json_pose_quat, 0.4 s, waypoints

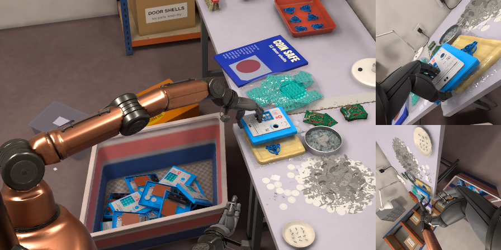R 574 7 157, 49 79 37, 20 31 -93, 47, tips 12 10 104, 18 69 106, 3 69 105, -10 69 102. L 731 409 44, 15 -3 -99, -99 -9 -15, 47, tips 12 -10 105, 17 -70 106, 3 -70 105, -11 -70 102. Camera 283 -954 1419, 12 71 -70, 98 -19 -2
{"right": {"position": [0.574, 0.007, 0.157], "rotation": [0.796, -0.539, 0.153, -0.230], "gripper": 0.047, "thumb": [0.012, 0.010, 0.104], "index": [0.018, 0.069, 0.106], "middle": [0.003, 0.069, 0.105], "ring": [-0.010, 0.069, 0.102]}, "left": {"position": [0.731, 0.409, 0.044], "rotation": [0.040, -0.735, 0.674, -0.065], "gripper": 0.047, "thumb": [0.012, -0.010, 0.105], "index": [0.017, -0.070, 0.106], "middle": [0.003, -0.070, 0.105], "ring": [-0.011, -0.070, 0.102]}}

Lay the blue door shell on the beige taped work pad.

{"right": {"position": [0.573, 0.007, 0.157]}, "left": {"position": [0.732, 0.410, 0.029], "rotation": [0.041, -0.735, 0.674, -0.066], "gripper": 0.032, "thumb": [0.012, -0.032, 0.101], "index": [0.018, -0.057, 0.104], "middle": [0.003, -0.062, 0.104], "ring": [-0.011, -0.067, 0.102]}}
